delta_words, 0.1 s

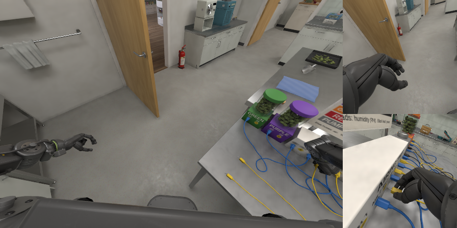R 746 611 174, 32 92 25, 62 0 -79, 9, tips 12 28 104, 20 49 106, 5 50 105, -8 36 47, -18 35 43. L -381 517 233, 37 93 1, 2 0 -100, 21, tips 12 -22 105, 20 -56 106, 5 -56 105, -8 -34 56, -18 -33 50. Base. Head 4 50. Camera 658, 0 77 64, 100 0 0

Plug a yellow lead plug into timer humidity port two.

R right 7 away 6 tipaway 0 close 9t503520492i499489496m499491496r500500500l500500500 L right 0t500500500i499499500m500500500r500500499l501500499 B500500500
